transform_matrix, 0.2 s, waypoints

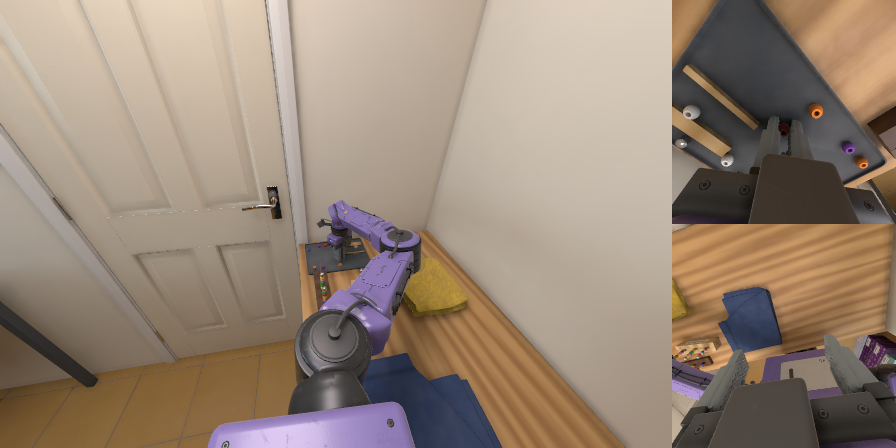R 355 46 496, 0 0 -100, 0 -100 0, 94. L 148 787 19, 0 0 -100, -75 -66 0, 14. Base. Head 84 33. Camera 59 89 635, 9 83 -55, 99 -10 0
right matrix: 1.000 0.000 -0.001 0.355 0.000 -1.000 0.001 0.046 -0.001 -0.001 -1.000 0.496; gripper: 0.094
left matrix: 0.660 -0.751 0.000 0.148 -0.751 -0.660 -0.001 0.787 0.000 0.001 -1.000 0.019; gripper: 0.014
base: 0.000 0.000 0.000
head: 1.466 0.577

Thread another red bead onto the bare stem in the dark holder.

right matrix: 1.000 0.000 -0.001 0.355 0.000 -1.000 0.001 0.047 -0.001 -0.001 -1.000 0.496
left matrix: 0.664 -0.748 0.000 0.147 -0.748 -0.664 -0.001 0.786 0.000 0.001 -1.000 0.029; gripper: 0.010
